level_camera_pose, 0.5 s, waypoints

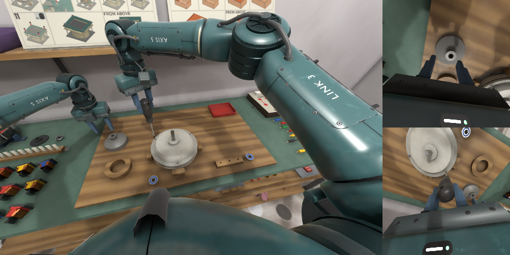R -164 267 377, 0 100 0, -67 0 -74, 33. L -387 399 400, 0 100 1, 95 0 30, 50. Base. Camera 518, 0 70 71, 100 0 0
R459567344500600500433500426033 L403600350500600501595500530050 B500500500

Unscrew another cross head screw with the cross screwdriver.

R458567344500600499405500530024
